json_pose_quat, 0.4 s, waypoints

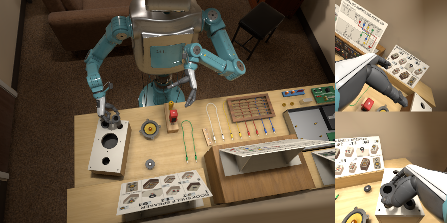R 451 -337 1076, 35 58 -73, 85 -53 -1, 26, tips 15 18 124, 14 74 125, 6 45 63. L 465 -7 1281, 47 -78 -42, -77 -59 24, 96, tips 15 12 123, 21 -106 124, 4 -106 125. Base. Camera 922 -167 2238, -37 9 -92, 15 99 4
{"right": {"position": [0.451, -0.337, 1.076], "rotation": [0.182, -0.814, -0.451, -0.316], "gripper": 0.026, "thumb": [0.015, 0.018, 0.124], "index": [0.014, 0.074, 0.125], "middle": [0.006, 0.045, 0.063]}, "left": {"position": [0.465, -0.007, 1.281], "rotation": [0.323, 0.783, -0.314, 0.429], "gripper": 0.096, "thumb": [0.015, 0.012, 0.123], "index": [0.021, -0.106, 0.124], "middle": [0.004, -0.106, 0.125]}, "base": [0.000, 0.000, 0.000]}

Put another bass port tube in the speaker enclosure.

{"right": {"position": [0.464, -0.333, 1.076], "rotation": [0.188, -0.806, -0.464, -0.317], "gripper": 0.011, "thumb": [0.016, 0.038, 0.120], "index": [0.017, 0.054, 0.120], "middle": [0.007, 0.045, 0.063]}, "left": {"position": [0.464, -0.007, 1.281], "rotation": [0.324, 0.783, -0.315, 0.429]}}
